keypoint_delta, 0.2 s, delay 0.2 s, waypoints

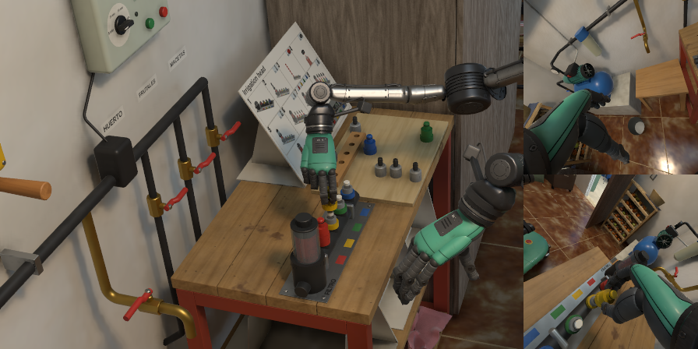R 29 1078 1574, -2 100 0, -8 -1 -100, 22, tips 15 29 124, 24 65 125, 6 65 124, -10 43 56, -22 42 51. L 177 895 1039, 0 100 0, 99 0 15, 96, tips 15 12 123, 21 -106 124, 4 -106 125, -13 -107 122, -28 -104 102. Base. Camera 1970, -6 54 84, 99 11 0

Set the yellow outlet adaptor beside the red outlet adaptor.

R500501500499500485501500514t502517495i499491498m500492497r500499500l500500500 L500500500 B500500500
